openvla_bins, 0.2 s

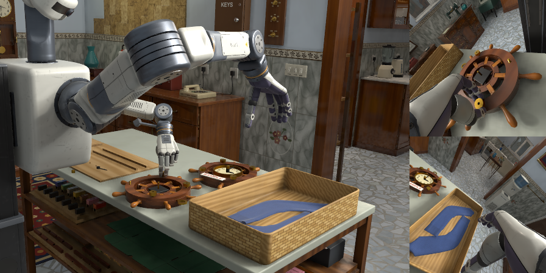R 153 -43 1172, -3 97 25, 71 -15 69, 96, tips 15 -12 123, 21 106 124, 4 106 125, -13 107 122, -28 104 102. L -157 131 1653, -5 97 24, -24 -24 94, 17, tips 15 -29 124, 23 -61 125, 6 -63 125, -10 -42 56, -22 -41 51. Base. Camera 599, 3 -97 -25

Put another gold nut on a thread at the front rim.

128 128 128 128 128 128 255 128 128 128 128 128 128 128 128 128 128 128 128 128 128 128 128 128 128 128 128 128 68 128 132 128 128 125 128 128 124 128 128 128 128 128 128 128 128 128 128
